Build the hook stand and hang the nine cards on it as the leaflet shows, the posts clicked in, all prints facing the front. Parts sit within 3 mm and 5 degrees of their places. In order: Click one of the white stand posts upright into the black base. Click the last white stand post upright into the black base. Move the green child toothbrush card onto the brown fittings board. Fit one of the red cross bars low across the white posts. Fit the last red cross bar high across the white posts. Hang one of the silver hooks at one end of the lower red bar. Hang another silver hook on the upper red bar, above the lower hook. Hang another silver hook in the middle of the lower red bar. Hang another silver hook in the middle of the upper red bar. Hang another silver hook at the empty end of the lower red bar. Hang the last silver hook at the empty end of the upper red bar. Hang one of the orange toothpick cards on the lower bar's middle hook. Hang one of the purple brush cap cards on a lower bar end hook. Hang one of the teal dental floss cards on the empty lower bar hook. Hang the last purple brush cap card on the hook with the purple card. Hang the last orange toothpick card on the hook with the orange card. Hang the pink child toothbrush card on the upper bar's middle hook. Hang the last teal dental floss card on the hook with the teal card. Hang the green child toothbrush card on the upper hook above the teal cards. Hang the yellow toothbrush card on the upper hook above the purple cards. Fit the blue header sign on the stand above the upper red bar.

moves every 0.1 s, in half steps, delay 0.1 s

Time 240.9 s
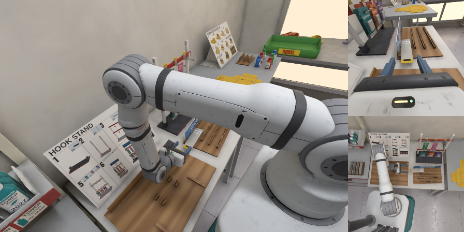C540 R497654380549537579585500447060e471540333

R508534512
R510530512
R505518508
R502508503
R501502502
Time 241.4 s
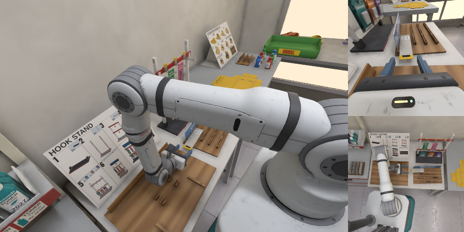C540 R498661382549537579585500447060e471547336

hold
hold
R503502505
R509506513501500502500
R515512523
R519514529499498503500
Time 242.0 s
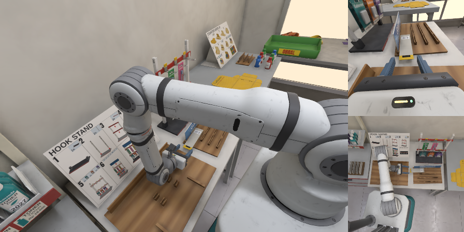C540 R499662383549537579585500447060e471548337

R516512525
R513508516
R505504508
hold
R500500500
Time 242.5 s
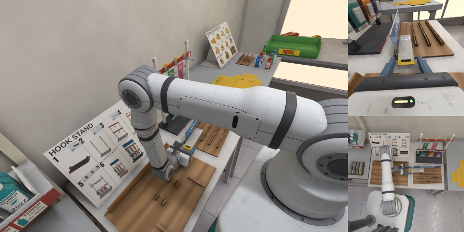C540 R503665389548538579585501448060e474550343

R500500500500500500497
hold
hold
R499500498500500500497
hold
R502498499500500500497
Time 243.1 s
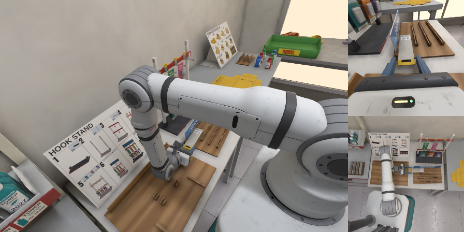C540 R503665389548538579585501448055e474550343

hold
R500500500500500500497
hold
R500500500500500500497
hold
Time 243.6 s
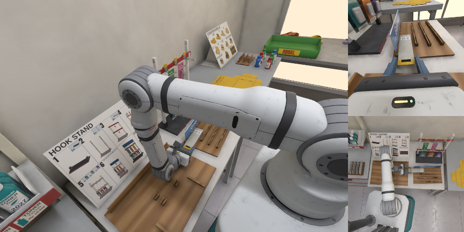C540 R503665389548538579585501448046e474550343

R500498500500500500497
hold
R500500500
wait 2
R500488500
R500476500
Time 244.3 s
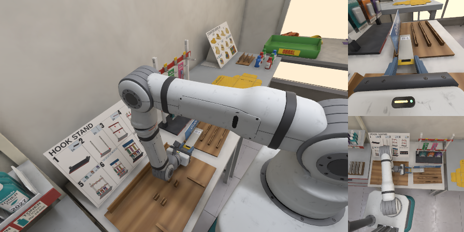C540 R503664389548538579585501448045e474549343

R503464501
R504458499
R508458502505506504500
R515462505508514509500
R522462507513520513500
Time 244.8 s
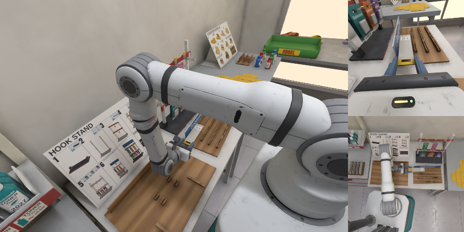C540 R503655389548537579585503447045e475541343

R524460508516524518500
R529460508519528519500
R528460510519528519500
R526462511520526520500
R525462510520526520500
